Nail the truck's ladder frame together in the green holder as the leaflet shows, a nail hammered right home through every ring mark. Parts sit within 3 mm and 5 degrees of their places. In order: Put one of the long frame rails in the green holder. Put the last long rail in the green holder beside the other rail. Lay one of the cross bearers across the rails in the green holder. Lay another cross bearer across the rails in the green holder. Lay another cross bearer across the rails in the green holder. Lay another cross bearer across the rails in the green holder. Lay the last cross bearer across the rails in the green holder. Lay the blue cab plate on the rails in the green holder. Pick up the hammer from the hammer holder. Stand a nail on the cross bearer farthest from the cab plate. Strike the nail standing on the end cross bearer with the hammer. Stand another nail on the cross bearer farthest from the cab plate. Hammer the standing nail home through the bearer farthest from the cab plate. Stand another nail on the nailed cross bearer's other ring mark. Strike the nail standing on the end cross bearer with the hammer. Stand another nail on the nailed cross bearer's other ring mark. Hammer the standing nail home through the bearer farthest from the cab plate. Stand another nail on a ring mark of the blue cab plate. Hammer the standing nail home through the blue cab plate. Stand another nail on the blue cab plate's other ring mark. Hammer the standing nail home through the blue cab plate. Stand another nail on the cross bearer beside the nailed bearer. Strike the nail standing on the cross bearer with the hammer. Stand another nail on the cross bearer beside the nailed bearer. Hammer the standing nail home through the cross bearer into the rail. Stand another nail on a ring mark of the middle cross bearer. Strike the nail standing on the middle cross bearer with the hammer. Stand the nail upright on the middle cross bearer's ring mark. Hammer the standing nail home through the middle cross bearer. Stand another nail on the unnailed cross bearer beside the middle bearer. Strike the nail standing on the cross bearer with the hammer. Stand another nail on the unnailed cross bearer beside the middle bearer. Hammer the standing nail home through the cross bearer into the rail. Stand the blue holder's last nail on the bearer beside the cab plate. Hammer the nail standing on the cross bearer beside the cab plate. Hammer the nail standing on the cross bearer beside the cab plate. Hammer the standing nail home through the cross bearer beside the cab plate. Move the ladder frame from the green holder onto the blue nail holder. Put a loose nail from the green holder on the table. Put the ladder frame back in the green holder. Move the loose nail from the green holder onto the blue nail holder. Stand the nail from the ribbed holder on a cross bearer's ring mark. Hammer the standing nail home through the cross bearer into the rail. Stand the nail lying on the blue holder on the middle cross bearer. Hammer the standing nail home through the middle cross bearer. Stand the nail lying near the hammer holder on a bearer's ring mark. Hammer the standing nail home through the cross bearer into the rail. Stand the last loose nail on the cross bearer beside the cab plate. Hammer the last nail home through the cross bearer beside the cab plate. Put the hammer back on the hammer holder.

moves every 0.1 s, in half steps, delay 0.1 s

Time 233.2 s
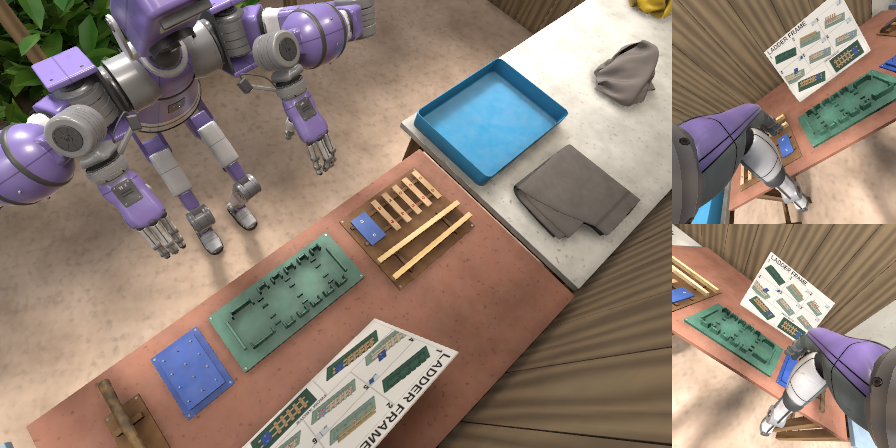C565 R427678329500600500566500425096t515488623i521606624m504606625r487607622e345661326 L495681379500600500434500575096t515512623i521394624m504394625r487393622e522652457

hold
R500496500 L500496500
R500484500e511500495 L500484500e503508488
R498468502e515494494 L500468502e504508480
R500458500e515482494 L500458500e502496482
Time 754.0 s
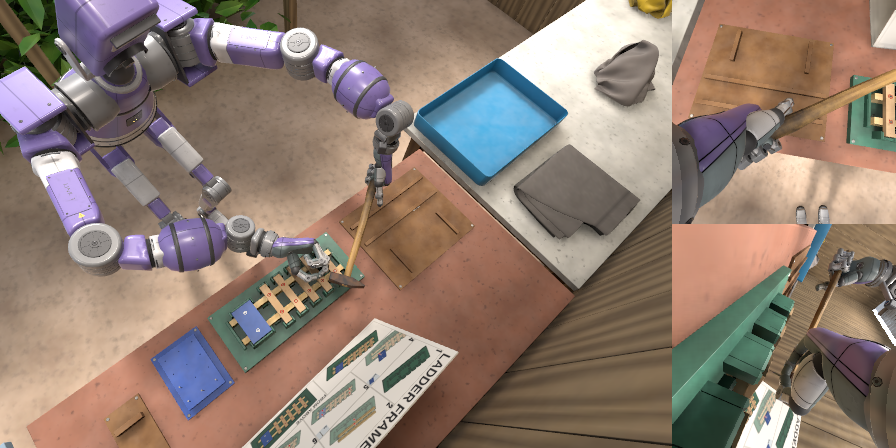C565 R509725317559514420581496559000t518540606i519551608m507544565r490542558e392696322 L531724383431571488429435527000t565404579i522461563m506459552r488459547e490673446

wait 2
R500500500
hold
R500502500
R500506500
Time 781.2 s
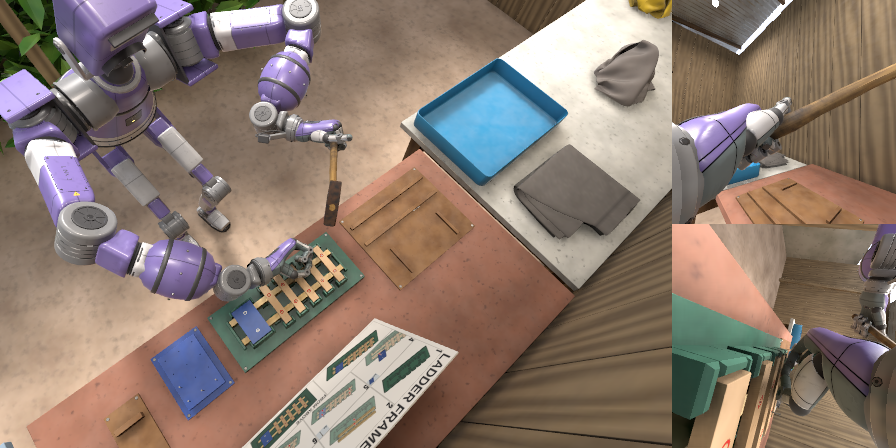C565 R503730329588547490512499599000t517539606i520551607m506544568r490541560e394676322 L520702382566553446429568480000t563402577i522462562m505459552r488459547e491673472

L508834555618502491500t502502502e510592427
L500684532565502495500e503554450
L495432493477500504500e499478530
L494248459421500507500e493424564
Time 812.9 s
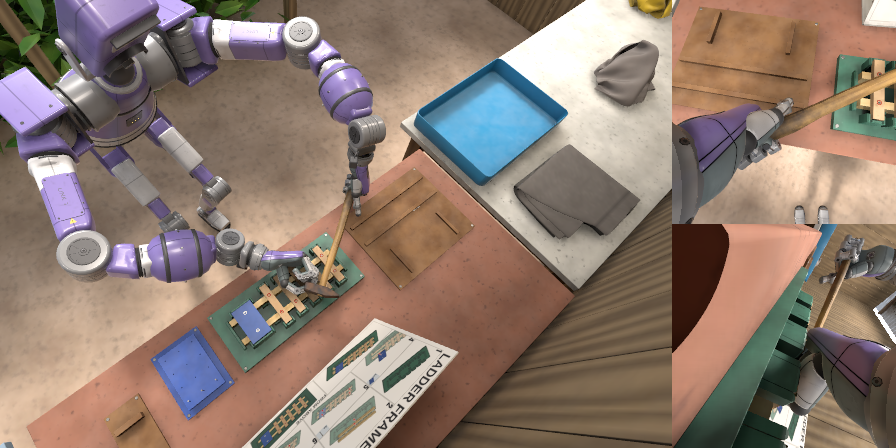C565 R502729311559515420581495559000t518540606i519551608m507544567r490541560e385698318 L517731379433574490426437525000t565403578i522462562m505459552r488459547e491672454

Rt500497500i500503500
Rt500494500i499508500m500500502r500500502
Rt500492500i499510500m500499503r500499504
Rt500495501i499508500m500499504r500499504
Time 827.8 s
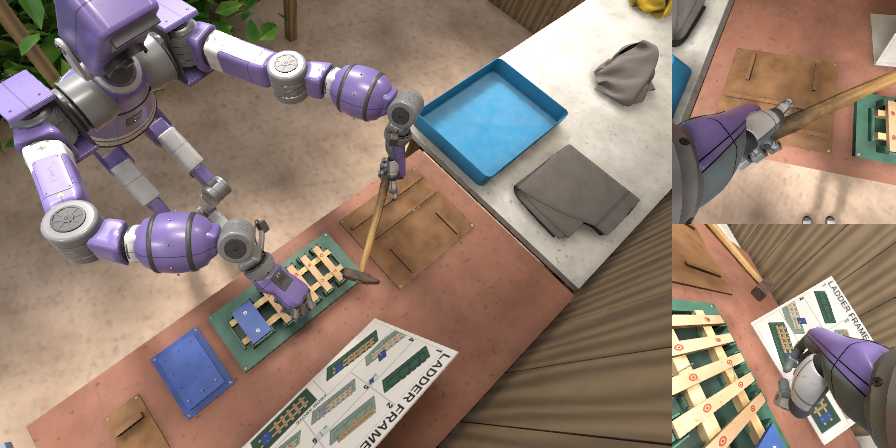C565 R492716297503595468590484460004t517533607i518561608m507544574r490540566e393672321 L539716383436575487424440526000t564404579i522462563m505459552r488459547e484673426

R500500502502502500500 L500498504496500502500e521498545
R502502504506504499500 L493498511496500504500
R503504506506504499500 L488496521
R503504506506504499500 L486496517494500503500
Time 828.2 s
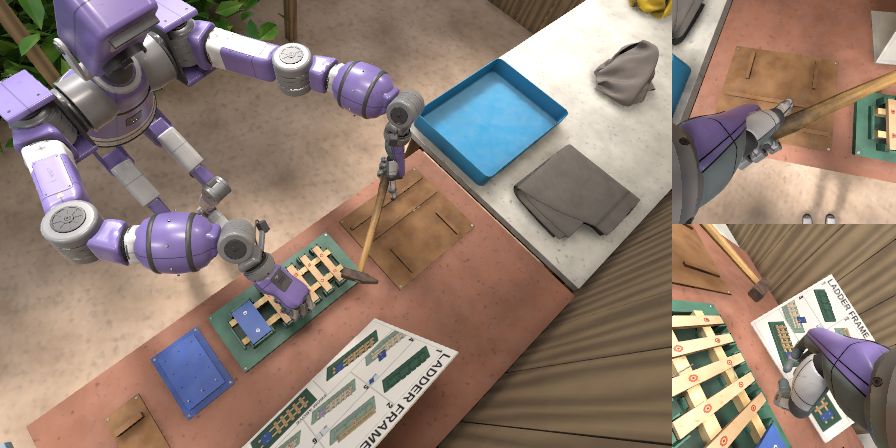C565 R492717298503595470590484458004t517533607i518561608m507544574r490540566e393673321 L538717385435575488425439526000t564404579i522462563m505459552r488459547e489673441

R502504502506506499500 L487496513496500504500
R504504504508506497500 L486496517496500504500
R506508515519512496500 L483496526495500506500
R510512519527518495500 L479496528497500506500
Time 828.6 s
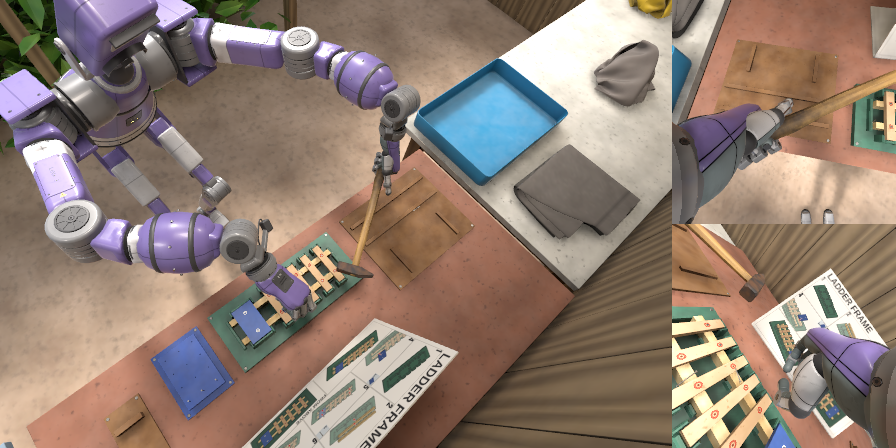C565 R493718299503597476587486453004t517533607i518561608m507544574r490540566e395674322 L534716388434574487426438526000t564404579i522462563m505459552r488459547e491673451

R510516521529522493500 L486498519
R510518521529522491500
R510518519529520493500
R510516517527518493500
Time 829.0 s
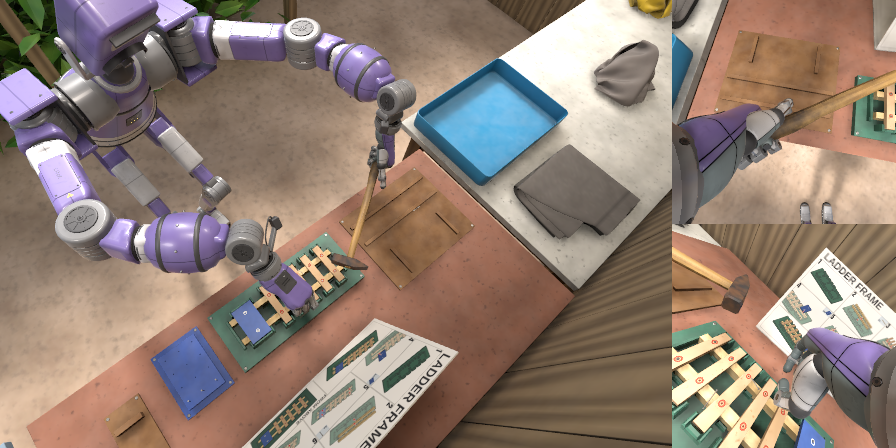C565 R495721305506600497578494438004t517533607i518561608m507544574r490540566e398677324 L532716392432573488427436525000t564404579i522462563m505459552r488459547e491673455

R506512515521514494500 L500498500494500501500
R505506511513510495500
R503504506506506499500
R500502502
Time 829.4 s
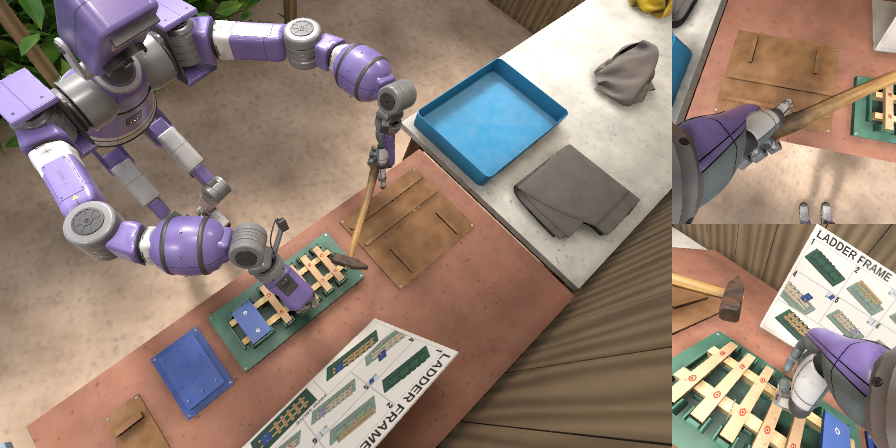C565 R497724308510599510572500430004t517533607i518561608m507544574r490540566e399679325 L532716392432572487427436526000t564404579i522462563m505459552r488459547e491673455

hold
hold
R500514500
R500528500
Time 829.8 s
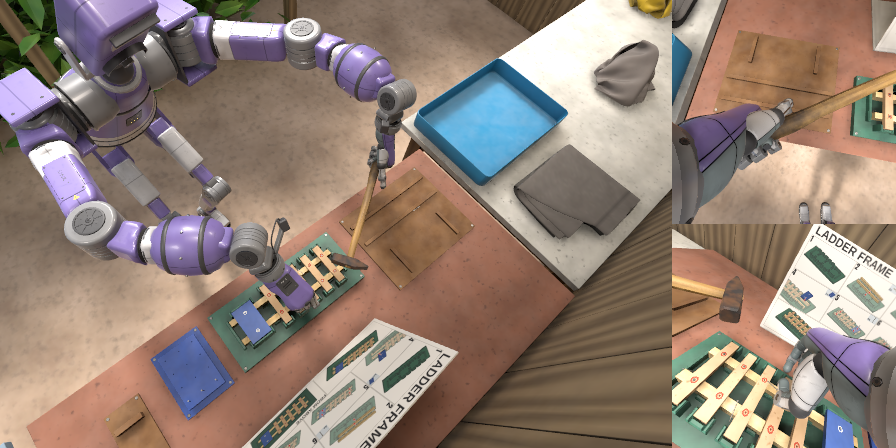C565 R497724308509599510571500430004t517533607i518561608m507544574r490540566e399679325 L532716392432572488427436526000t564404579i522462563m505459552r488459547e491673455

R500534498
R500528498500498498500
R500524500
R500518500
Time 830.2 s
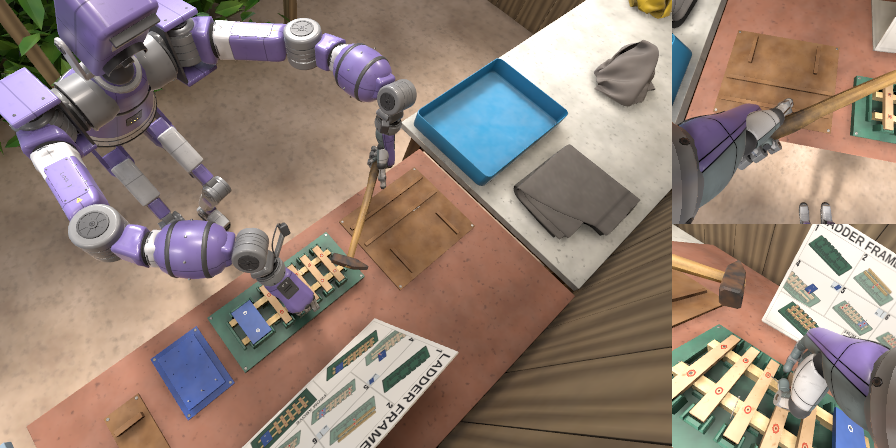C565 R497731308510599511572500431004t517533607i518561608m507544574r490540566e398683324 L532716392432572488427436526000t564404579i522462563m505459552r488459547e491673455

R500514500e500500500
R500514500
hold
hold
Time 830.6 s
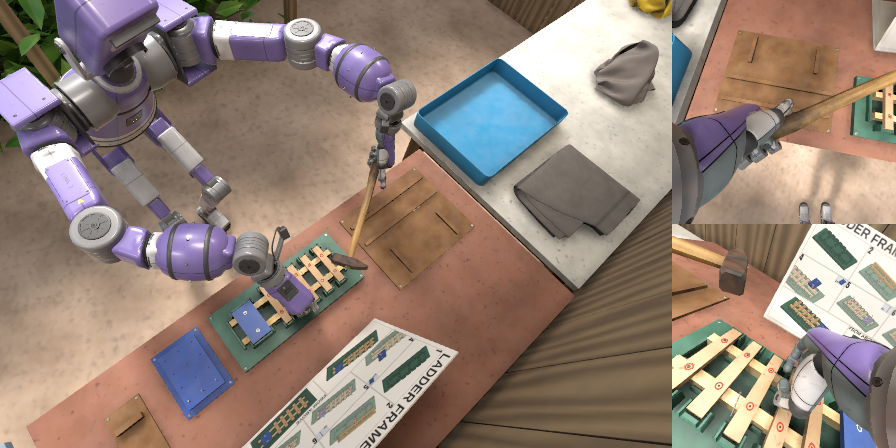C565 R497734308510599510572500431004t517533607i518561608m507544574r490540566e398683324 L532716392432572488427436526000t564404579i522462563m505459552r488459547e491673455

hold
R500502502
R502502502
hold
hold
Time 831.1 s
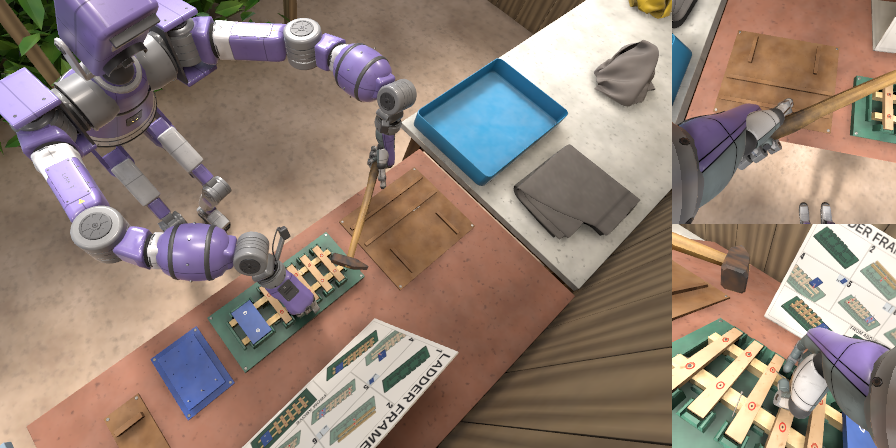C565 R497734308510599510572500431004t517533607i518561608m507544574r490540566e399683325 L532716392432572488427436526000t564404579i522462563m505459552r488459547e491673455

Rt500503500i500497500
Rt500505500i500495500
hold
Ri501495500
R500500500i501495500
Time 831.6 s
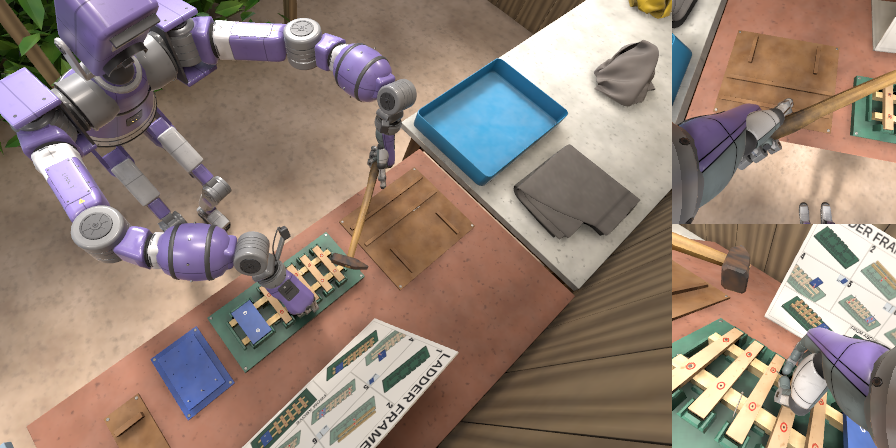C565 R497734308510599511572500431000t518538607i519556608m507544574r490540566e399683325 L532716392432572488427436526000t564404579i522462563m505459552r488459547e491673455

Rt500501500i501495500
Rt500502500i500497500
Rt500504500
Rt500500499i500499499
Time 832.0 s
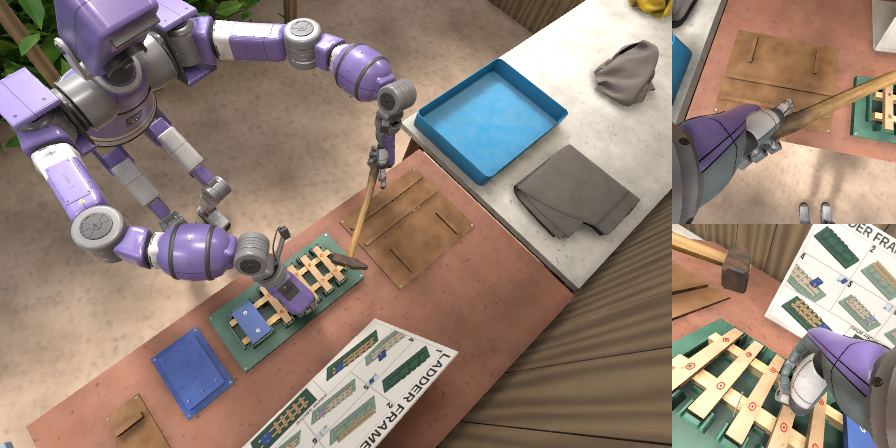C565 R497734308510599510572500431000t518539607i519552608m507544574r490540566e399683325 L532716392432572488427436526000t564404579i522462563m505459552r488459547e491673455

Rt500502498i500497498m500500498r500500499
Rt501502497i501496497m500500497r500500497
Rt501503498i501496498m500500497
Rm500500497r500500497
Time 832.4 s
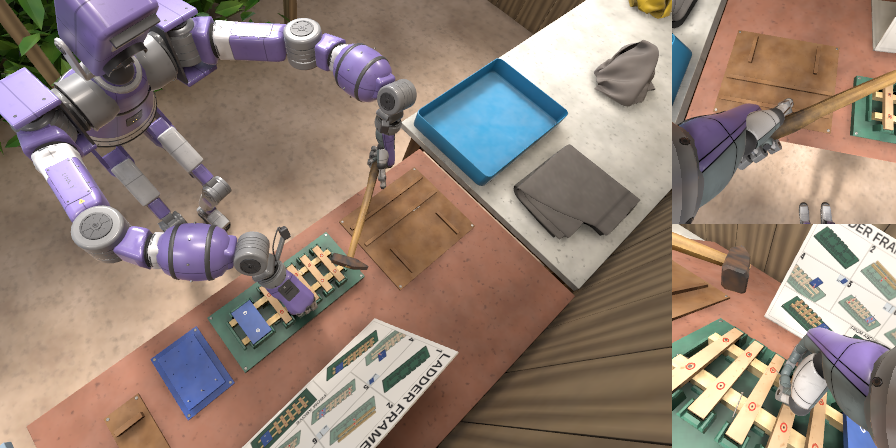C565 R497734308510599510572500431000t518539606i520551607m507544572r490540563e399683325 L532716392432572488427436526000t564404579i522462563m505459552r488459547e491673455

Rt500503499m500500497r500500497
Rm500500497
Rm500500497r500500497
hold
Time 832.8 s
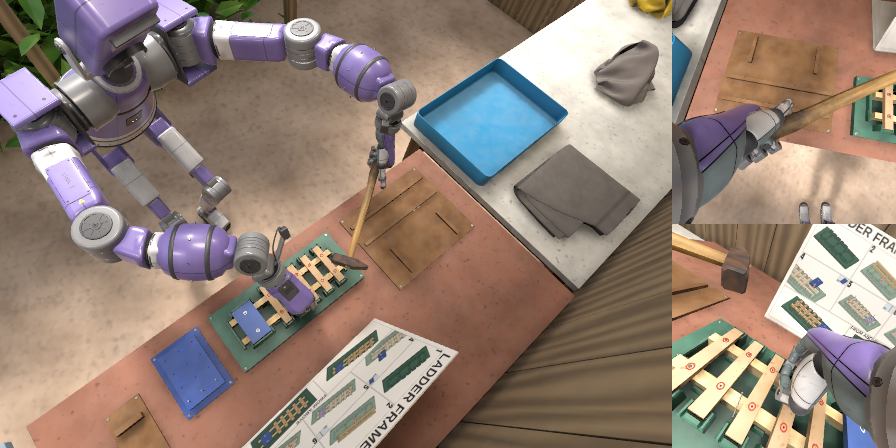C565 R497734308510599511572500431000t518539606i520550607m507544568r490540560e399683325 L532716392432572488427436526000t564404579i522462563m505459552r488459547e491673455

Rm500500497r500501498
hold
hold
R500494500m500501499r500501499
R500488500
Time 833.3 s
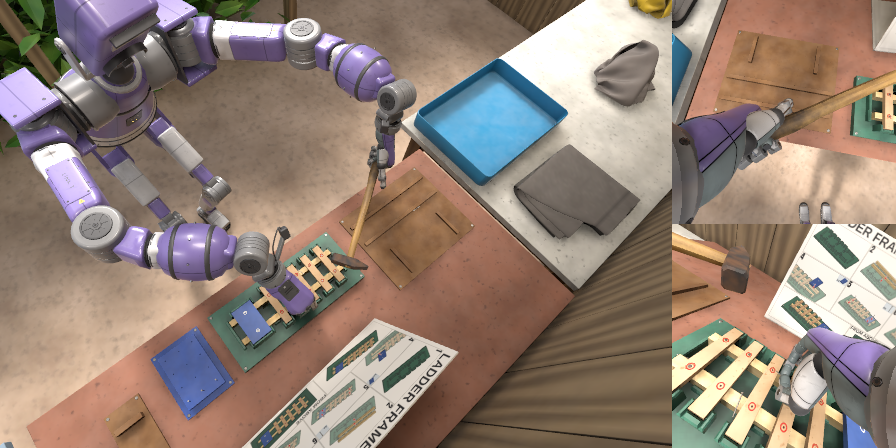C565 R497734308510599511572500431000t518539606i520550607m507544565r490541558e399683325 L532716392432572488427436526000t564404579i522462563m505459552r488459547e491673455

R500484502
R500482502
R500478500t500502499i500498499m500499501r500500501
R500476500m500499502r500500502
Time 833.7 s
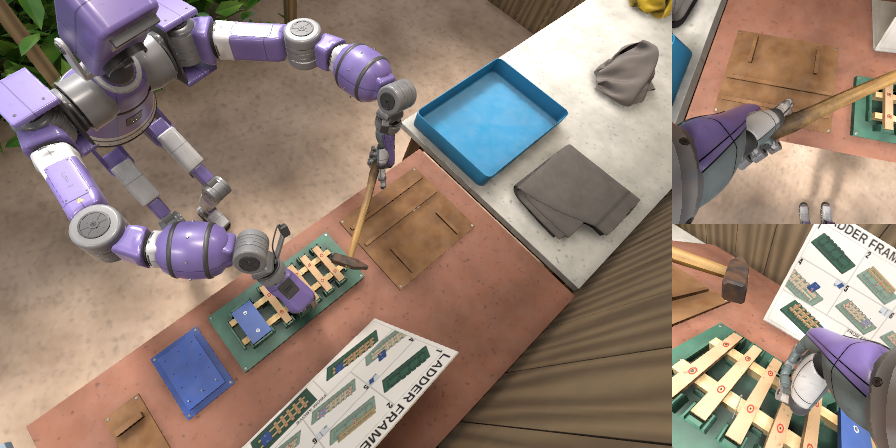C565 R497730308510599510572500431000t518540606i520550607m507545565r490542558e399682325 L532716392432572488427436526000t564404579i522462563m505459552r488459547e491673455

R500484500m500499503
hold
hold
R491478489498498502500
